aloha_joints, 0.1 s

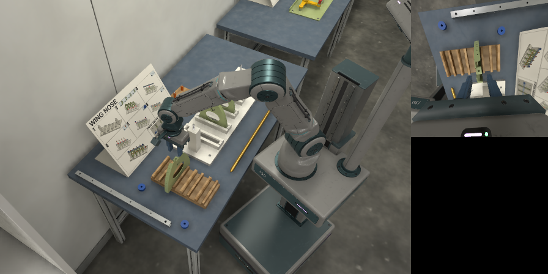R joints 16 26 -32 108 17 51 -74, 409 -317 209, -1 0 -100, 29 -96 0, 34. Torso joints 531. Base. Camera 829 341 1255, -41 -47 -78, -75 66 0
[0.287, 0.460, -0.565, 1.889, 0.305, 0.881, -1.298, 0.31, 0.531, 0.000, 0.000, 0.000]

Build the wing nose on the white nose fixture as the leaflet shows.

[0.293, 0.469, -0.550, 1.896, 0.314, 0.856, -1.321, 0.31, 0.531, 0.000, 0.000, 0.000]
